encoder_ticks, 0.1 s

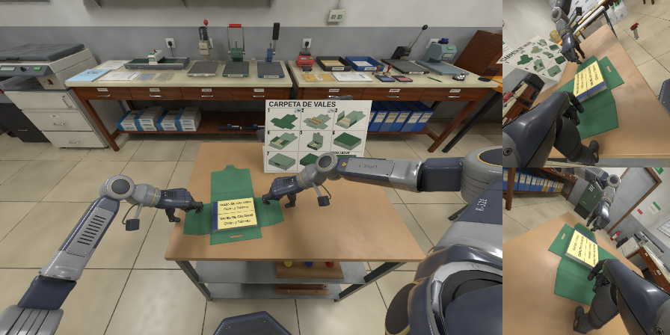R joints 52 91 -120 86 -33 39 98, 477 -160 17, 3 13 -99, 20 97 13, 36, tips 16 11 114, 16 81 115, 6 44 74, -10 40 66, -21 39 60. L joints 55 48 -71 86 84 -78 -61, 477 154 16, 2 -13 -99, -19 97 -13, 37, tips 16 -9 118, 15 -80 111, 6 -44 75, -10 -40 66, -22 -39 60. Torso joints 500. Base. Camera 115 -12 585, 70 -10 -70, -14 -99 0
2639,3087,686,3025,1671,2489,3162,36,16,11,114,16,81,115,6,44,74,-10,40,66,-21,39,60,2673,2596,1245,3022,3006,1157,1360,37,16,-9,118,15,-80,111,6,-44,75,-10,-40,66,-22,-39,60,500,0,0,2048

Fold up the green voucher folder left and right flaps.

2618,3083,674,3012,1662,2492,3160,21,16,23,111,17,70,111,6,44,72,-10,40,64,-21,40,58,2662,2595,1235,3014,2991,1159,1356,25,17,-20,116,17,-71,106,6,-44,73,-10,-40,66,-21,-40,59,500,0,0,2048
